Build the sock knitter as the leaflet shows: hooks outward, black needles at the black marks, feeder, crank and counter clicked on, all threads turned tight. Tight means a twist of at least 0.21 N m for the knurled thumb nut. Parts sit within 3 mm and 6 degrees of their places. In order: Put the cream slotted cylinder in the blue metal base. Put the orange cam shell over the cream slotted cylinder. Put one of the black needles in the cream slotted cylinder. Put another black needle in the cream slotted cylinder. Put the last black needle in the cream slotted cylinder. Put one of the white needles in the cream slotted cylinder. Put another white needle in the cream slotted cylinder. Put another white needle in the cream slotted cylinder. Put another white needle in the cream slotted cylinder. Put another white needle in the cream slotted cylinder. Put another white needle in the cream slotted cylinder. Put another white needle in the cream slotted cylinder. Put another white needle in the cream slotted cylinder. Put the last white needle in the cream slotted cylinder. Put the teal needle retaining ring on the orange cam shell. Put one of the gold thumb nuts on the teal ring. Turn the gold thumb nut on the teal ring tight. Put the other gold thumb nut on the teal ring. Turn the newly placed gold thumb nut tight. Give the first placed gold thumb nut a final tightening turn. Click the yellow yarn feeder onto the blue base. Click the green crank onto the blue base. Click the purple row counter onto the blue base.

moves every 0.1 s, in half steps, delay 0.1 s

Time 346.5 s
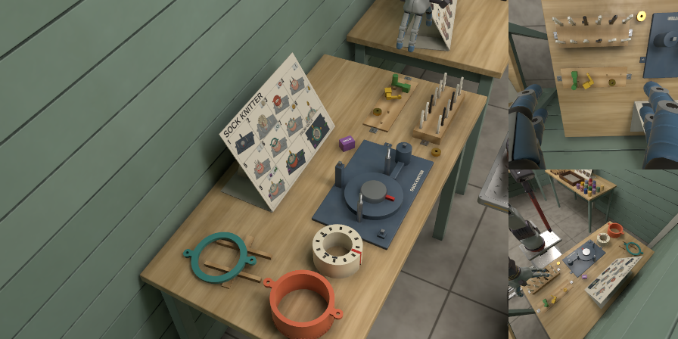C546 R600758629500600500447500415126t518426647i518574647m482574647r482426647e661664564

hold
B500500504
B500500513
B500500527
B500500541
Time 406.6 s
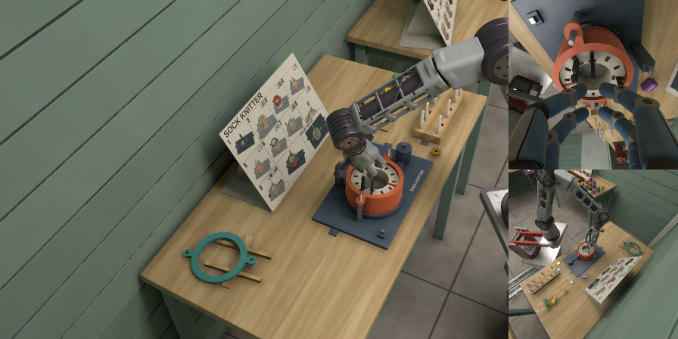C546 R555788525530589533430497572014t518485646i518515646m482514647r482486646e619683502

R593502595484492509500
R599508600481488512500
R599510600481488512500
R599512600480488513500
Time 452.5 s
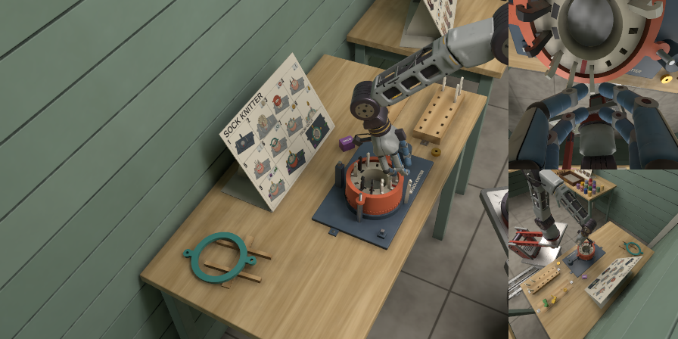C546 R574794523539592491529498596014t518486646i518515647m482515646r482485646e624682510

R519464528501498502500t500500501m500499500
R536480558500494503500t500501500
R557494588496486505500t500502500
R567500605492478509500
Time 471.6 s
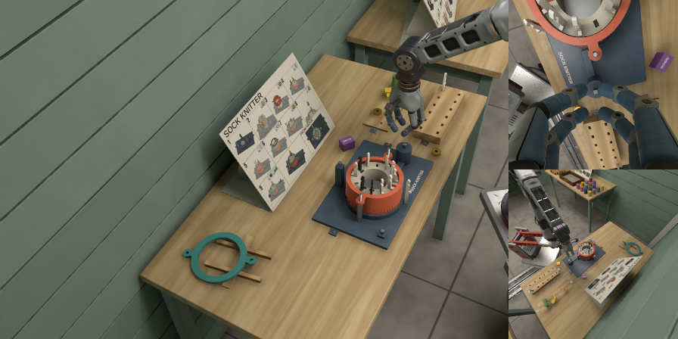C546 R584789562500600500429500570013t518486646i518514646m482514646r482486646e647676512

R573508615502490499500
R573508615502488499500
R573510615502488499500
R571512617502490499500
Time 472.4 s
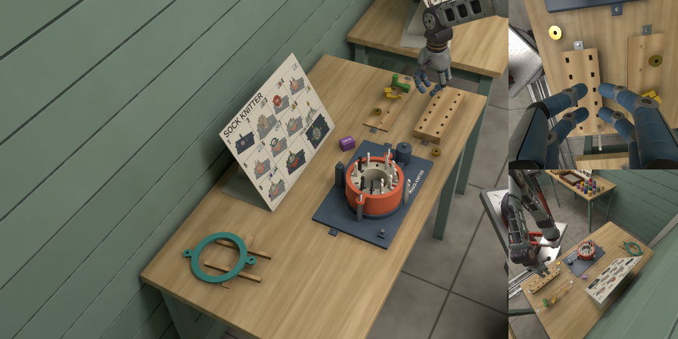C546 R613793608500600499419500559013t518486646i518514646m482514646r482486646e647681534

R570516615503490500500
R572518614500490500500
R569522611500492500500
R558528592502496499500
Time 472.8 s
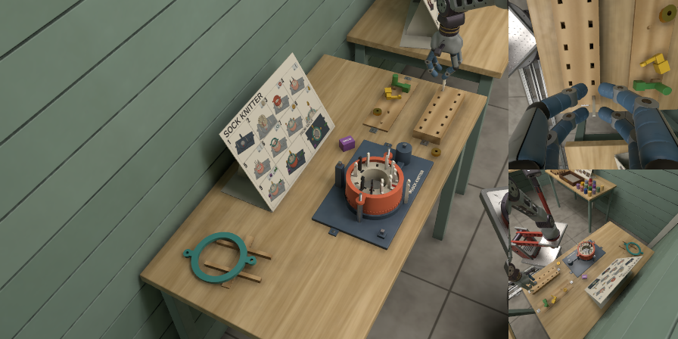C546 R627796631499600499415500553013t518486646i518514646m482514646r482486646e649687550

R539534564
R522540536
R509540516
R501532504
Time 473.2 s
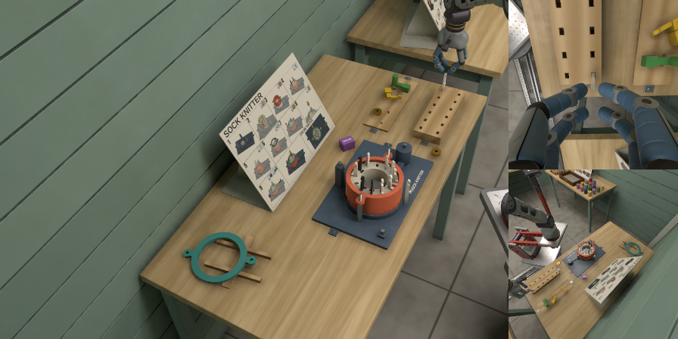C546 R635804643500600500415500552013t518486646i518514646m482514646r482486646e651695563

R499516498
R499504498
hold
hold
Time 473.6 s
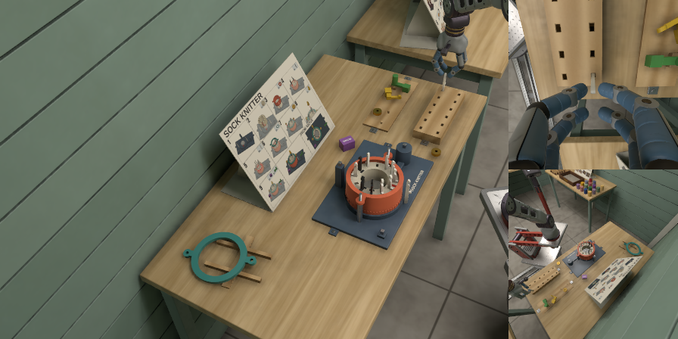C546 R634806643500600500415500552013t518486646i518514646m482514646r482486646e651696564

Ri500499500m500499500r500501500
Rt500504500i500496500m500496500r500504500
hold
Ri500496500m500496500r500504500
Rt500504500i500496500m500496500r500504500
Ri500496500m500496500r500504500
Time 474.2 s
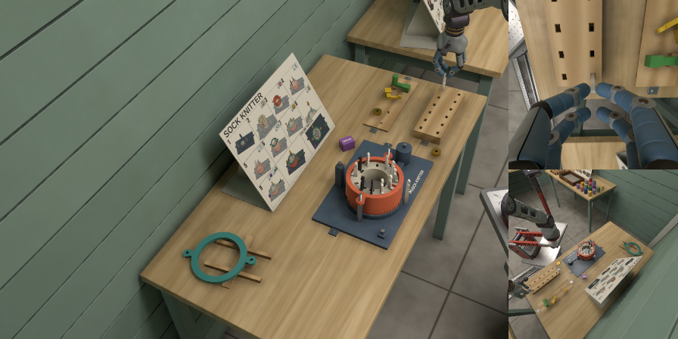C546 R634806643500600500415500552006t518489646i518511646m482511646r482489646e651696563

Rt500499500i500501500m500495500r500504500
Ri500501500m500496500r500504500
Rt500509496i500487494m500489494r500511494
Rt500519491i500474486m500477486r500523486
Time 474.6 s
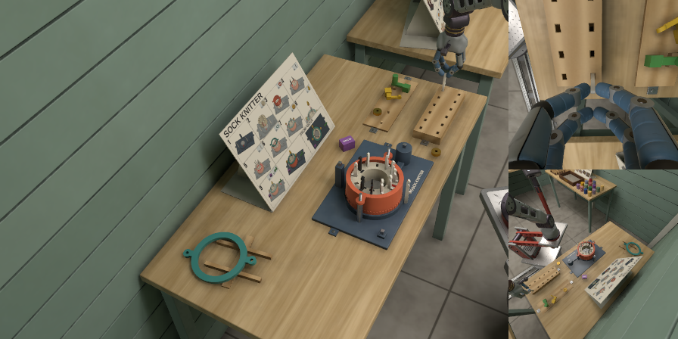C546 R634806643500600500415500552006t518489646i518511647m482507647r482493647e651696563

R500496500t500525487i500466479m500468478r500532478
R500476500t500523487m500470480r500530480
R500452500
R498426497i500467479
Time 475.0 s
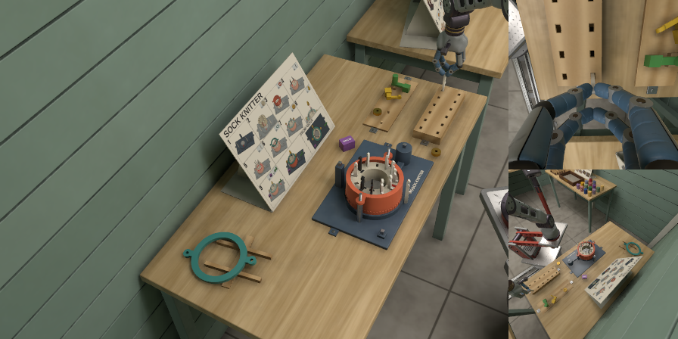C546 R634805643500600500415500552000t518493645i518508646m482505645r482495645e651695563

R493408490500498500500
R479392473500496500500
R464392452500496500500
R448404432500494500500
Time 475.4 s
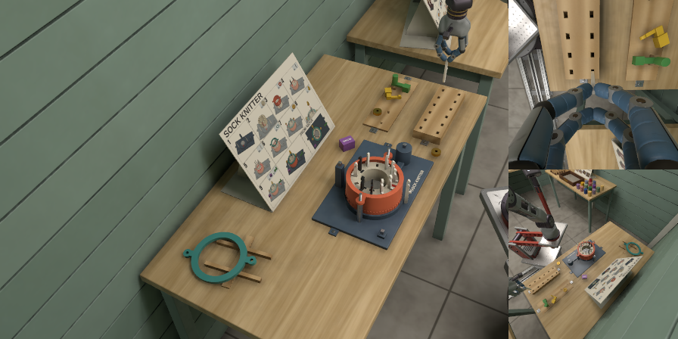C546 R633787641500600500414500551000t518493645i518508646m482505645r482495645e652690555

R440420418498492501500
R431440407497490500500
R425452401498490501500
R421466397500492500500
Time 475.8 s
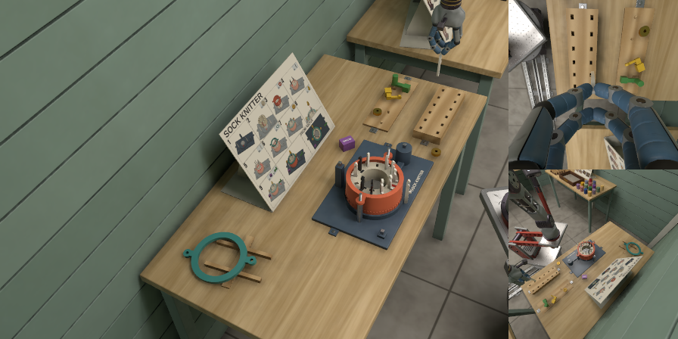C546 R621770625500600501412499547000t518493645i518508646m482505645r482495645e651682539

R422474394500492500500
R422484394497492500500
R422488394497490500500
R419494393498490501500
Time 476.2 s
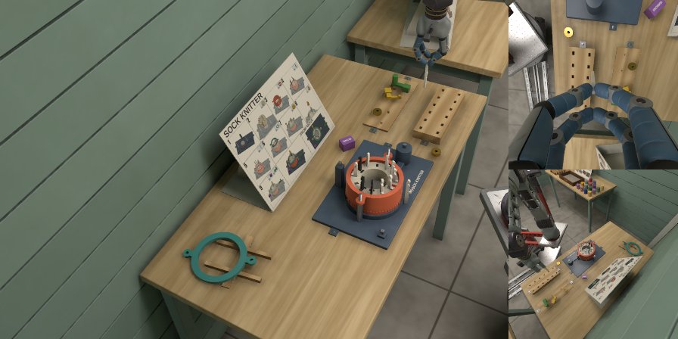C546 R605764604500600501409500541000t518493645i518508646m482505645r482495645e650677524

R419498393498490501500
R419502393498492501500
R420506392498492501500
R420510392498492501500
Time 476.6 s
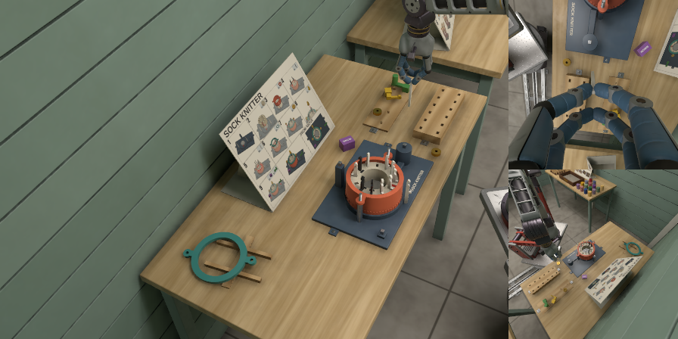C546 R589764582500600500406500535000t518493645i518508646m482505645r482495645e650675514

R420512395498492501500
R421516397498494501500
R426516403498494501500
R441516422
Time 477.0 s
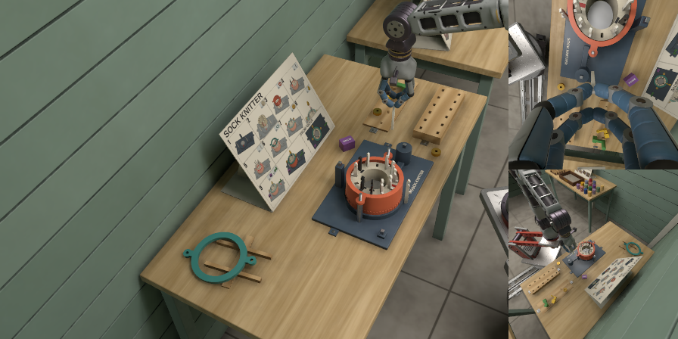C546 R573766560500600501405500530000t518493645i518508646m482505645r482495645e648675510

R456512446
R475506471
hold
hold
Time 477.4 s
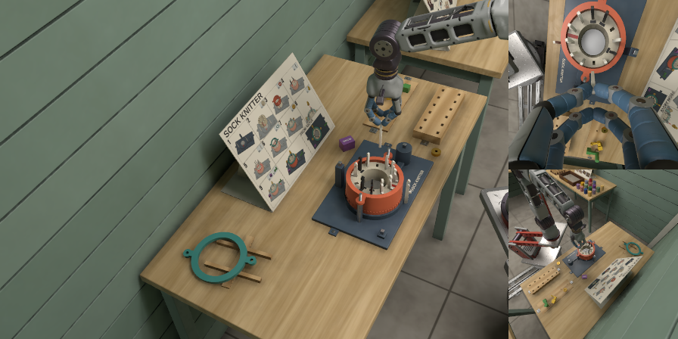C546 R564768547500600500404500529000t518493645i518508646m482505645r482495645e645676509

R501502502
hold
R499514496
R496536488501500502500
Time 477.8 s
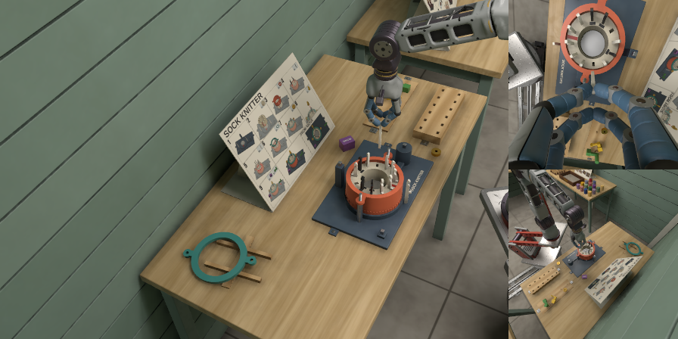C546 R564768547500600500404500529000t518493645i518508646m482505645r482495645e645676509

R495558486
R496566491501500502500
R496560495501500502500
R500542497
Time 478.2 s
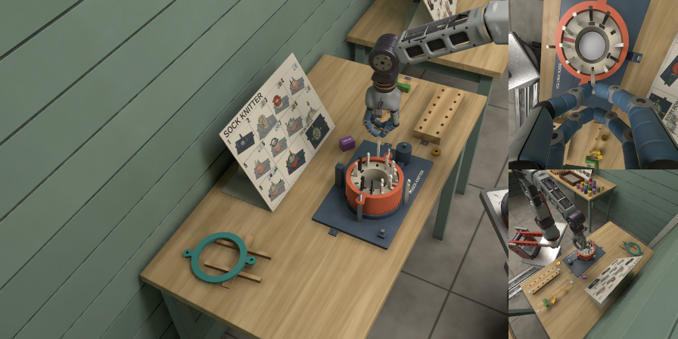C546 R563778545499600500404499529000t518493645i518508646m482505645r482495645e642676510

R502530499
R500526500
R500534500
R500546500
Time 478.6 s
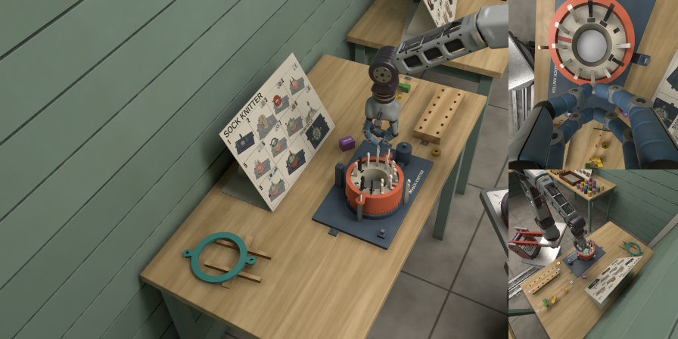C546 R563786545499600501404498529000t518493645i518508646m482505645r482495645e638677511

R500548500
R500540500
R500522500
R500510500
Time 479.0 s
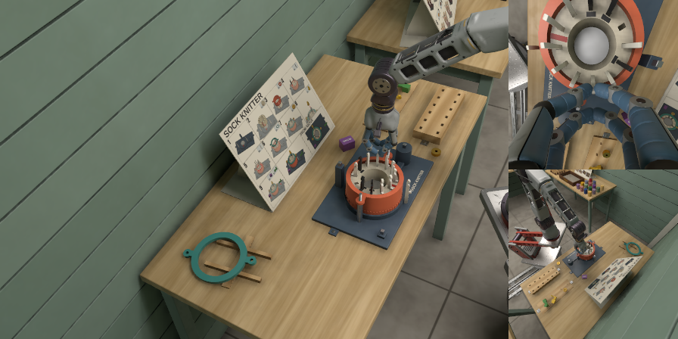C546 R563795545499600501404498529000t518493645i518508646m482505645r482495645e634679513

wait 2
Rt500517491i500474486m500477486r500523486
Rt500506497i500491496m500492496r500508496
Rt500499500i500500501m500500501r500500501
Ri500501500m500501500r500499500
Rt500499500
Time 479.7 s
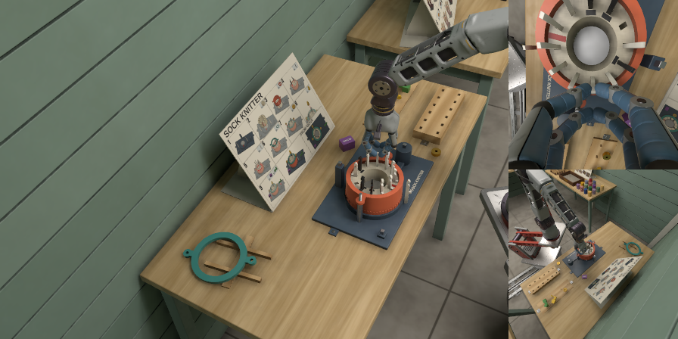C546 R563796545498600501404498529003t518491646i518510647m482506646r482493646e634679513

Ri500501499m500500499r500500499
Rt500498499i500502499m500502499r500498499
Rt500496500i500503500m500503500r500497500
Ri500504500
Rt500499500
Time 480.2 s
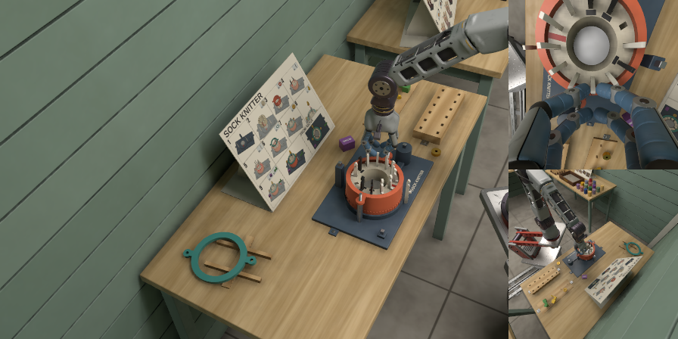C546 R563796545499600501404498529007t518489645i518511646m482508645r482491645e634679513

R500496500t500501500i500504500
R500480500
R504462505
R522464529t500499500i500500501m500503500r500498500
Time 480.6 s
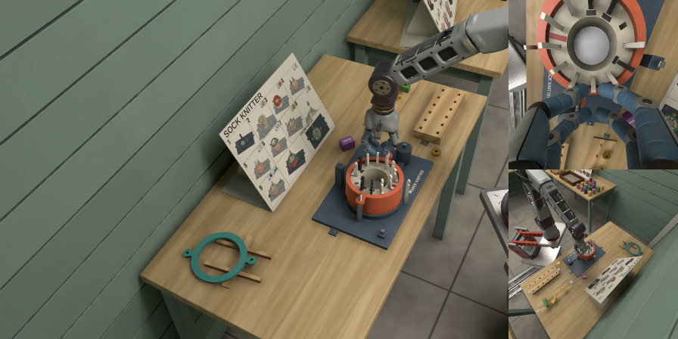C546 R563794545499600501404498529011t518488646i518515646m482510646r482490645e635678513

R541478557500502500500t500498501i500499501m500504501r500497501
R563492585500504500500r500496501
R575500601500506500500m500503501
R582504611500510500500t500499500
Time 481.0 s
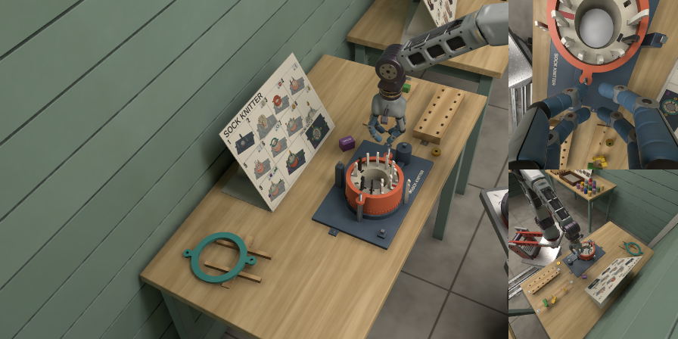C546 R570789555498600501405498530013t518486646i518515647m482513646r482488646e641677514

R582506611502512499500
R584508610500512497500
R584510610500510497500
R583512613502510499500
